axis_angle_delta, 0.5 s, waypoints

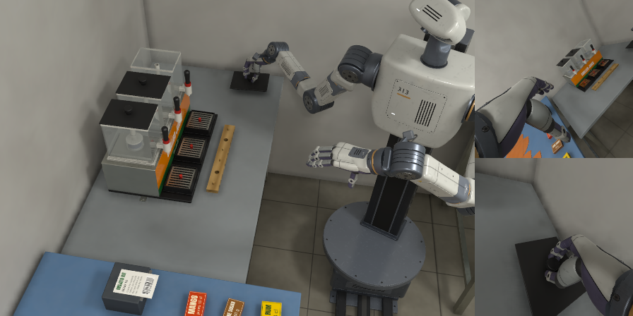R -183 -766 42, 22 -9 -97, -37 -93 0, 23, tips 15 27 124, 23 65 125, 7 64 125, -10 40 61, -21 39 55. L 573 -89 525, 0 -36 -93, 0 93 -36, 96, tips 15 12 123, 21 -106 124, 4 -106 125, -13 -107 122, -28 -104 102. Base. Camera 1471 165 1527, -59 -35 -73, -52 85 1

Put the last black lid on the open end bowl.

right position: 0.0 0.0 1.6; gripper: 0.8; thumb: 0.1 0.9 -0.2; index: -0.1 -0.4 -0.1; middle: 0.0 -0.3 -0.1; ring: 0.0 0.1 -0.3; little: 0.0 0.1 -0.3
left position: 0.0 0.1 0.0
base: 0.0 0.0 0.0
